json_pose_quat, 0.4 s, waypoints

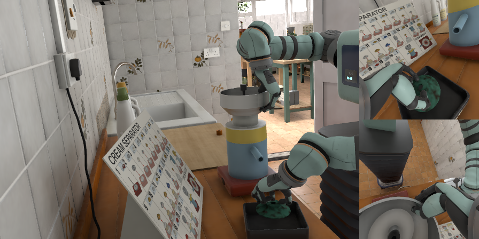R 401 46 263, 25 -44 -86, -46 73 -51, 0, tips 13 33 103, 20 44 105, 5 44 105. L 460 264 64, -18 -33 -93, -91 42 3, 18, tips 14 -18 91, 14 -59 92, 5 -38 53. Base. Camera 747 1065 502, -9 -97 -23, -99 12 -10
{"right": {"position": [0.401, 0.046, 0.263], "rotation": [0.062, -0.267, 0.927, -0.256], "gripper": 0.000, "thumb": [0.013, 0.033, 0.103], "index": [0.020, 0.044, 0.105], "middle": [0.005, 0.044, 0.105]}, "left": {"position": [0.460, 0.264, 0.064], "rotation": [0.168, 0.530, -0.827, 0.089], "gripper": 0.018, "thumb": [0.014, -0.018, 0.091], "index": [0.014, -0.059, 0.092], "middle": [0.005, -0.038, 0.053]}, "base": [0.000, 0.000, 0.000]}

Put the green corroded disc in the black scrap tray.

{"right": {"position": [0.401, 0.045, 0.259], "rotation": [0.062, -0.267, 0.926, -0.258], "thumb": [0.013, 0.037, 0.102], "index": [0.018, 0.039, 0.103], "middle": [0.005, 0.040, 0.103]}, "left": {"position": [0.460, 0.264, 0.065], "gripper": 0.003, "thumb": [0.015, -0.028, 0.087], "index": [0.016, -0.048, 0.087], "middle": [0.005, -0.038, 0.052]}}
